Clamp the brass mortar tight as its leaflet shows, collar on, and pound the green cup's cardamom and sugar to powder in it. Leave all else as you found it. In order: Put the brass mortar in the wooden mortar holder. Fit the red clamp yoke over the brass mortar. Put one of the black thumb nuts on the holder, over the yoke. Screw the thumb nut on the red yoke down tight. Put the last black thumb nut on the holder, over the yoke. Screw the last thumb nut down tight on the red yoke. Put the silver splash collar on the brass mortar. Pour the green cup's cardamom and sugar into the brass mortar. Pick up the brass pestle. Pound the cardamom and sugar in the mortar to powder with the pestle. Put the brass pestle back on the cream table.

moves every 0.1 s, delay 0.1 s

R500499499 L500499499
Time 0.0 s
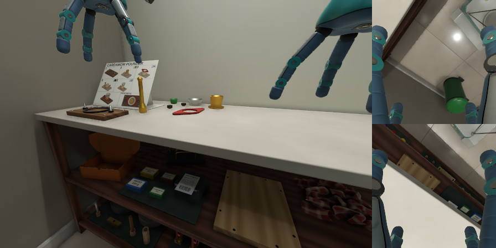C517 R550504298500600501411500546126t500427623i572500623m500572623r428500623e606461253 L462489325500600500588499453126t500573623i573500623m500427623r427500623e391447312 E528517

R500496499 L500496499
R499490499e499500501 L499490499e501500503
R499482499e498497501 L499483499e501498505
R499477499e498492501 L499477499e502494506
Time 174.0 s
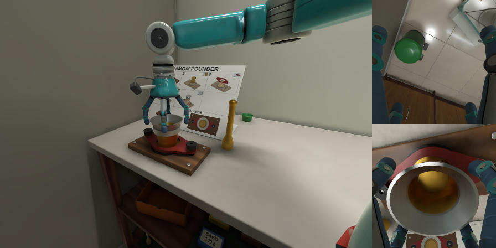C523 R483539351500600500495500600108t500437623i558500624m500558624r441500624e555476346 L395487229500600500576500565126t500573623i573500623m500427623r427500623e377461163 E460523

R500483499t500501500r498500499e501490500
R500480499e499488500
R500482499
R500489500
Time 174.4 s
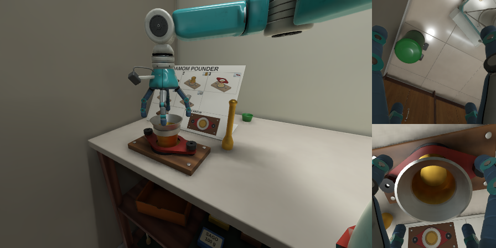C523 R483532351500600500495500600118t500434623i566500623m500565624r434500623e555473346 L395487229500600500576500565126t500573623i573500623m500427623r427500623e377461164 E460523

R501495500
hold
hold
R501490499t500506500i497500499m500497499r505500500
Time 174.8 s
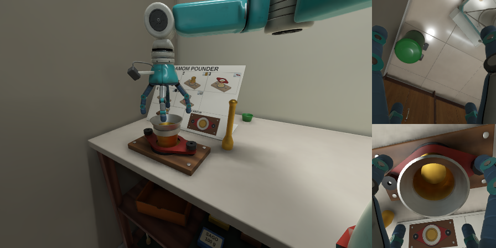C523 R483531351500600500495500600118t500434623i566500623m500565624r434500623e556472345 L395487229500600500576500565126t500573623i573500623m500427623r427500623e377461163 E460523

R503479499501498500500t500513500i489500499m500489499r513500500
R512469498501494500500i489500500m500489500r513500500
R523464495501490500500t500508500i488500500m500488500r513500500
R539471493502483501500t500505500i487500500m500488500r512500500
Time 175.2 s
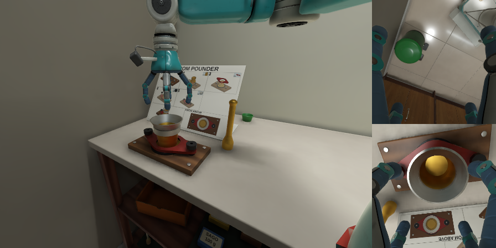C523 R486523351500600501491499600100t500444623i558500623m500557623r444500623e558468345 L395487229500600500576500565126t500573623i573500623m500427623r427500623e377461163 E460523

R551484490503477501500i489500500m500490500r506500500
R558495489503474500500t500505500i495500500m500495500r505500500
R559501489503473499500t500507500i497500500m500497500r503500500
R558504489503474499500t500498500i496500500m500496500r505500500
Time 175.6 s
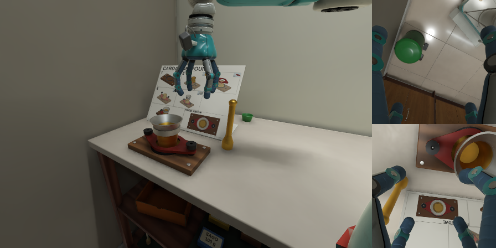C523 R506515348498600505460495591083t500449623i546500623m500546623r453500623e579462342 L395487229500600500576500565126t500573623i573500623m500427623r427500623e377461164 E460523

R557504489503474499500t500502500i488500499m500488499r512500499
R558504490504473499500t500503500i499500500m500499500r501500500
R558504493504472499500t500507500i495500500m500494500r505500500
R558504499505470498500t500503500i505500500m500505500r495500500
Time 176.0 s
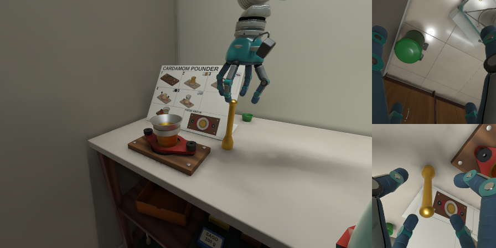C523 R532518344497599510427491567073t500453623i539500623m500539623r461500623e605456327 L395487229500600500576500565126t500573623i573500623m500427623r427500623e377461163 E460523

R557505508505468497500i504500500m500504500r496500500
R553506519506465496500e522485459
R547506530507463496500
R538506542507464495500
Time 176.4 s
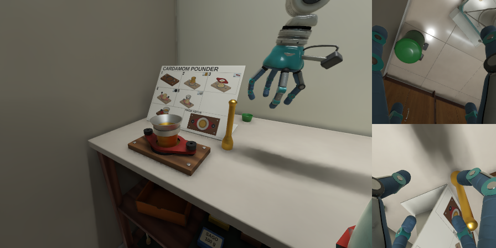C523 R556521348495599516404491525074t500456623i543500623m500543623r457500623e620446307 L395487229500600500576500565126t500573623i573500623m500427623r427500623e377461164 E460523

R530506549506467494500
R520505554506469494500
R513505556506471494500
R510505557506473494500
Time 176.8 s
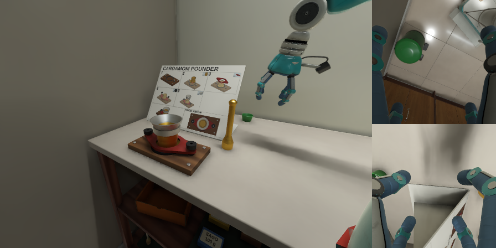C523 R570524372492597522405500469075t500456623i544500623m500544623r456500623e620447307 L395487229500600501576500565126t500573623i573500623m500427623r427500623e377461164 E460523

R509505558506474494500
R508504557507474494500
R507505557507474494500
R508509557506475494500
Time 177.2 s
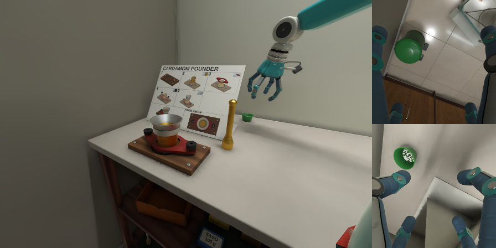C523 R573526398491596528425511435075t500456623i544500623m500544623r456500623e613454320 L395487229500600501576500565126t500573623i573500623m500427623r427500623e377461163 E460523

R508515554506476493500
R506525543506481494500
R504532529504487496500e476526519
R502528514502493498500e484519512
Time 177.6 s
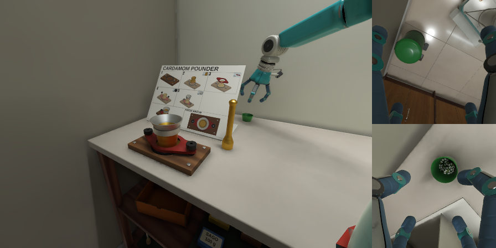C523 R576536419489594531450522417075t500456623i544500623m500544623r456500623e601466333 L395487229500600500576500565126t500573623i573500623m500427623r427500623e377460163 E460523

R501519505e492512506
R501510500
hold
hold
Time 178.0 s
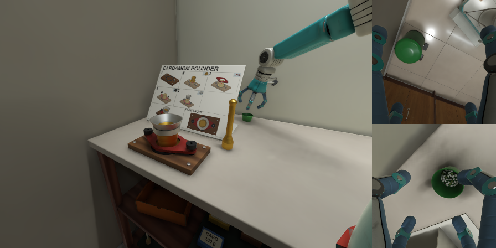C523 R576543421489594532453524415075t500456623i544500623m500544623r456500623e596472336 L395487229500600500576500565126t500573623i573500623m500427623r427500623e377460164 E460523

hold
R499505498
R499512497
R499520497500499500500
R500525498
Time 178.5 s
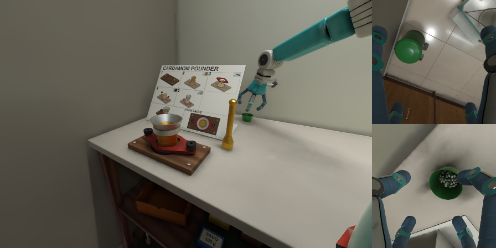C523 R576546421489594532453524415075t500456623i544500623m500544623r456500623e596473336 L395487229500600500576500565126t500573623i573500623m500427623r427500623e377460164 E460523

R500523499
R500518500
R500513500
R501509499
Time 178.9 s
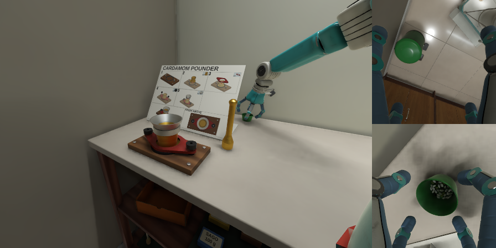C523 R575556420489594532454524414075t500456623i544500623m500544623r456500623e594479337 L395487229500600500576500565126t500573623i573500623m500427623r427500623e377460164 E460523

R501504499
hold
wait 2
Rt500505500i495500500m500495500r505500500
hold
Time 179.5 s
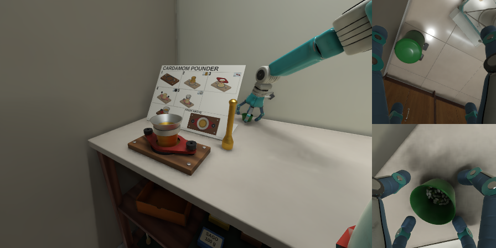C523 R575559420489594532454524415075t500456623i544500623m500544623r456500623e593481337 L395487229500600500576500565126t500573623i573500623m500427623r427500623e377460164 E460523

Rt500505500i495500500m500495500
Rt500505500i495500500m500495500r505500500
Rt500505500i495500500m500495500r505500500
Rt500505500i495500500m500495500
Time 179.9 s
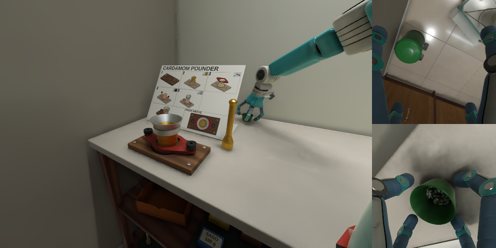C523 R575559420489594532454524415064t500461623i539500623m500539623r461500623e593480337 L395487229500600500576500565126t500573623i573500623m500427623r427500623e377460164 E460523

Rt500505500i495500500m500495500r505500500
Rt500505500i495500500m500495500r504500500
Rt500505500i495500500m500495500r504500500
Rt500505500i495500500m500495500r504500500
